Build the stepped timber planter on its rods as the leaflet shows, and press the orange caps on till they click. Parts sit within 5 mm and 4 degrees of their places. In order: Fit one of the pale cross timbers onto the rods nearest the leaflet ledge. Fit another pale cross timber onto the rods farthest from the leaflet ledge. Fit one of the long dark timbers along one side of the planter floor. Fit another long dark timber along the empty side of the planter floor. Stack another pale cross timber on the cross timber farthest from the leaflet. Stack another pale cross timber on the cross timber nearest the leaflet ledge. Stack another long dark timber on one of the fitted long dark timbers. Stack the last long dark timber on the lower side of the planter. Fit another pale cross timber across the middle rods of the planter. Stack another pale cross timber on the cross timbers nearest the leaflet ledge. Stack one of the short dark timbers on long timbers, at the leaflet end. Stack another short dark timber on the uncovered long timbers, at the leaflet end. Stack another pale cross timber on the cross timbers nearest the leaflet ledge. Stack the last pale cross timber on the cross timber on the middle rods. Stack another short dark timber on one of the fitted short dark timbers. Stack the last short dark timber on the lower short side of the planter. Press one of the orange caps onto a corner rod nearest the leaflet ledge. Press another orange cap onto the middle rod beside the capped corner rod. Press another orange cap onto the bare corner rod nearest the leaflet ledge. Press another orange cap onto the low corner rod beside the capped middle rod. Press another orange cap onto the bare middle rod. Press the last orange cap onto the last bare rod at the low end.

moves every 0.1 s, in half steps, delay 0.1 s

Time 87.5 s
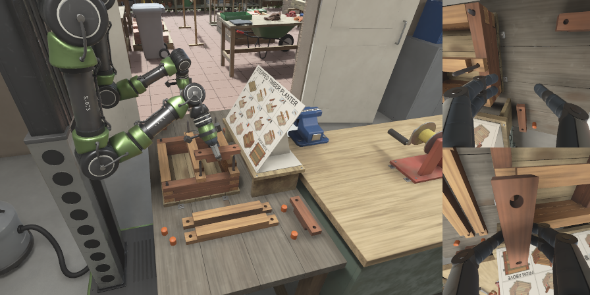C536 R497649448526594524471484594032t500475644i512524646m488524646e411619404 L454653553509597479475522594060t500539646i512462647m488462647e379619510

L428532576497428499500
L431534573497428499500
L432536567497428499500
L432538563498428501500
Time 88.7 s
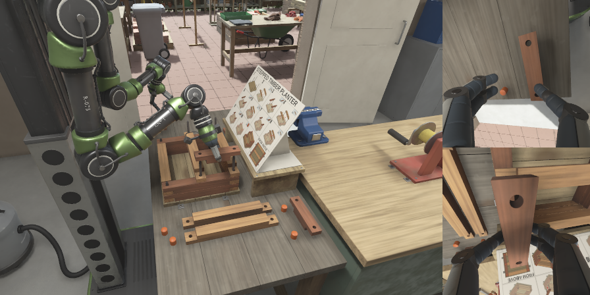C536 R497649448526594524470484594032t500475644i512524646m488524646e411619403 L422673584526597500403526503060t500539646i512462647m488462647e387619506

L472544520498464501500
L483530510
hold
L497502499
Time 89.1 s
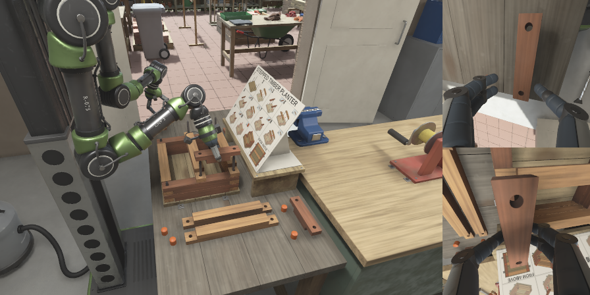C536 R497649448526594524470484594032t500475644i512524646m488524646e411619403 L416681589525597506406525477060t500539646i512462647m488462647e390620509

hold
hold
hold
R497506499 L496514497502498499500t500496500i500504500m500504500
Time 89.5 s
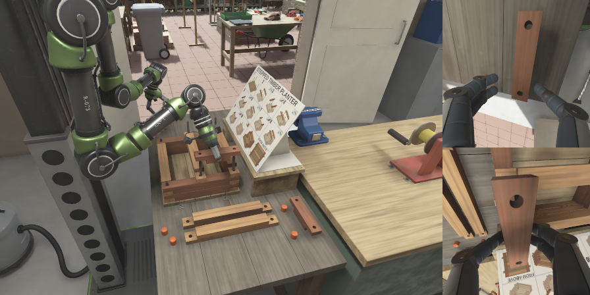C536 R497649448526594524470484594032t500475644i512524646m488524646e411619403 L416681589524597506406525477060t500539646i512462647m488462647e390620509

R499514498 L495532496t500495500i500505500m500505500
R498522497 L495548496t500495500i500505500m500505500
R498522497 L498552497t500495500i500505500m500505500
R497524499 L499546498t500495500i500505500m500505500
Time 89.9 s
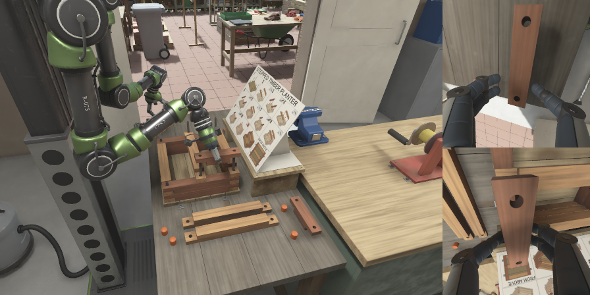C536 R497652448525594524470484594032t500475644i512524646m488524646e410619403 L416688589525597507406526476049t500533646i512467647m488467647e389620509

R497520499 L499536498t500495500i500505500m500506500
R497514499 L498520501t500495500i500506500m500506500
R499506498 L497510499t500494500i500506500m500506500
Lt500494500i500506500m500506500
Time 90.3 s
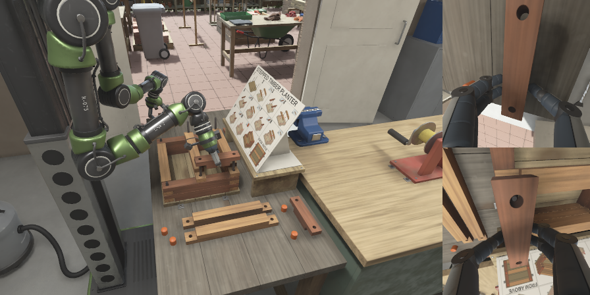C536 R497655448526594524471484594032t500475644i512524646m488524646e409619402 L416693589525597507406526476038t500528646i512473647m488473647e390620509

Lt500499499i500501499m500502499
Lt500487496i500511497m500511497
L499500498t500474489i500521493m500521493
Lt500466483i500527489m500528489
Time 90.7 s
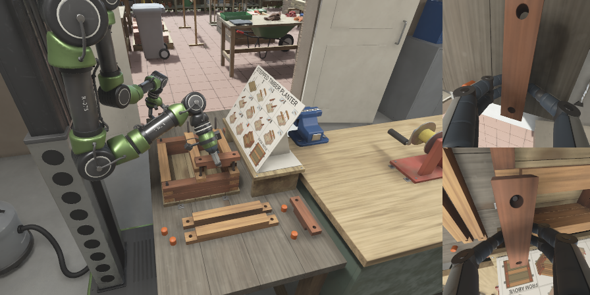C536 R497655448526594524471484594032t500475644i512524646m488524646e409619402 L416693589525597507406526476033t500525645i512475646m488475647e390620509

R497500499 Lt500467484
R498514497 Li500527489m500528489
R498532497
R499546494
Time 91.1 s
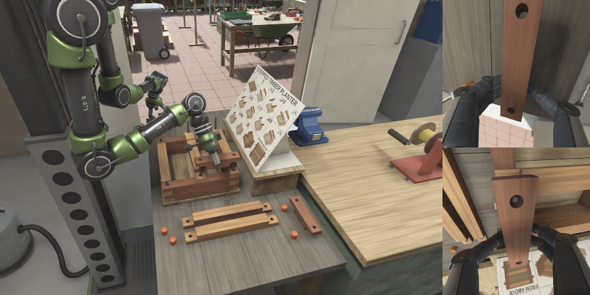C536 R497658448526594524470484594032t500475644i512524646m488524646e409619402 L416693589525597507406526476032t500524644i512475646m488475646e390620509

R497550495
R498548497
R498544497499500498500
R498536497
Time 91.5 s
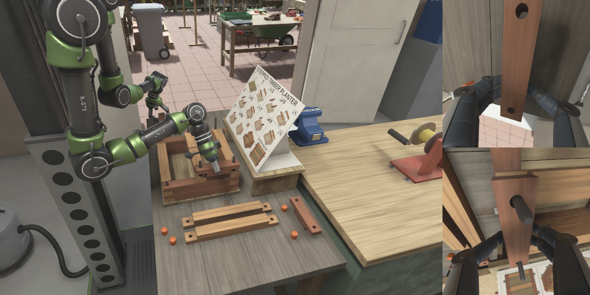C536 R497667448526594524470484594032t500475644i512524646m488524646e407619401 L416693589525597507406526476032t500524644i512475646m488475646e390620509

R498528497 L499498498
R499516498
hold
hold
